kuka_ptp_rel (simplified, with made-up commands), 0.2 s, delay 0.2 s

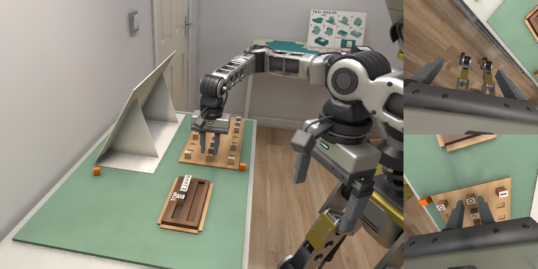R joints 75 68 -80 110 -97 88 -18, 403 -316 61, 0 0 -100, 87 -50 0, 29. L joints 109 40 -86 110 -70 99 -108, 381 135 237, 0 0 -100, 0 -100 0, 110. Torso joints 418. Base. Camera 703 431 570, -30 -82 -49, -95 32 3

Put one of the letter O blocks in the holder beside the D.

R: PTP_REL {A1 -1.34, A2 -0.31, A3 -0.59, A4 -0.25, A5 -1.16, A6 -1.53, A7 0.18}
L: PTP_REL {A1 0.00, A2 0.06, A3 0.01, A4 0.06, A5 0.00, A6 -0.01, A7 0.01}
